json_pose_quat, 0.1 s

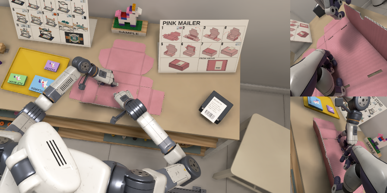R 440 -48 71, 2 3 -100, 68 73 3, 25, tips 13 19 107, 16 74 108, 6 44 74, -10 40 66, -21 39 60. L 553 66 -4, 2 0 -100, -9 100 0, 21, tips 14 -22 105, 17 -72 105, 6 -44 73, -10 -41 64, -22 -40 58. Base. Camera 48 -254 1330, 34 8 -94, 23 -97 0
{"right": {"position": [0.440, -0.048, 0.071], "rotation": [0.005, 0.365, 0.931, 0.016], "gripper": 0.025, "thumb": [0.013, 0.019, 0.107], "index": [0.016, 0.074, 0.108], "middle": [0.006, 0.044, 0.074], "ring": [-0.010, 0.040, 0.066], "little": [-0.021, 0.039, 0.060]}, "left": {"position": [0.553, 0.066, -0.004], "rotation": [0.009, -0.047, 0.999, 0.001], "gripper": 0.021, "thumb": [0.014, -0.022, 0.105], "index": [0.017, -0.072, 0.105], "middle": [0.006, -0.044, 0.073], "ring": [-0.010, -0.041, 0.064], "little": [-0.022, -0.040, 0.058]}, "base": [0.000, 0.000, 0.000]}

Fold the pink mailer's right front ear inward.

{"right": {"position": [0.426, -0.059, 0.073], "rotation": [0.005, 0.283, 0.958, 0.038], "gripper": 0.024, "thumb": [0.016, 0.019, 0.107]}, "left": {"position": [0.550, 0.068, -0.024], "rotation": [0.000, -0.047, 0.999, 0.000], "gripper": 0.024, "thumb": [0.016, -0.020, 0.106], "index": [0.016, -0.074, 0.107], "middle": [0.006, -0.044, 0.072], "little": [-0.021, -0.039, 0.058]}}
